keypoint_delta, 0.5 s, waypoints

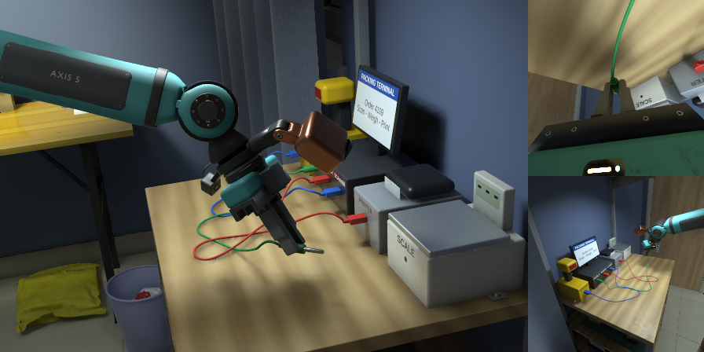R 3 437 839, 47 86 -22, 42 1 91, 12. Camera 1338, -3 37 93, 100 9 0

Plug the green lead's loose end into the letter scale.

R590528433528499593491499573
